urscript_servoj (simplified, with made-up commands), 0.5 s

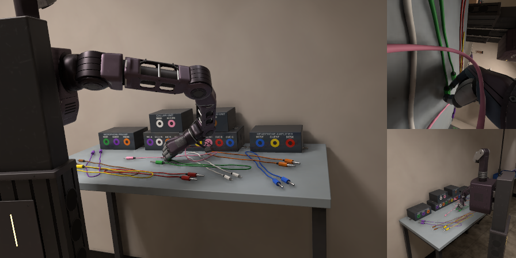R joints 63 73 -106 79 -21 67 -12, 374 -291 13, 51 59 -63, -76 65 0, 3, tips 12 27 104, 14 49 105, 6 36 60, -8 34 54, -18 33 48. Torso joints 645. Base. Camera -843 -547 363, 97 12 -19, 10 -99 -8
servoj([1.0961, 1.2689, -1.8572, 1.3850, -0.3702, 1.1662, -0.2100])
rq_move(247)
set_thumb([0.012, 0.027, 0.104])
set_index([0.014, 0.049, 0.105])
set_middle([0.006, 0.036, 0.060])
set_ring([-0.008, 0.034, 0.054])
set_little([-0.018, 0.033, 0.048])
set_torso([0.645])
set_base([0.000, 0.000, 0.0000])

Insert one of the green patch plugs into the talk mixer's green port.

servoj([1.1345, 1.3095, -1.8478, 1.4417, -0.3990, 1.1696, -0.1580])
rq_move(255)
set_thumb([0.014, 0.038, 0.101])
set_index([0.015, 0.037, 0.102])
set_middle([0.006, 0.036, 0.054])
set_ring([-0.008, 0.034, 0.050])
set_little([-0.017, 0.033, 0.045])
